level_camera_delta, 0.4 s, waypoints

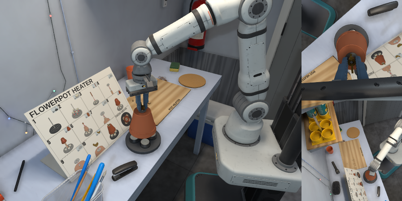R -34 502 680, 0 100 0, -90 0 -43, 17. Camera 1500, 0 57 82, 100 0 0

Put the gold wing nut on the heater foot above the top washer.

R500503500500500500494
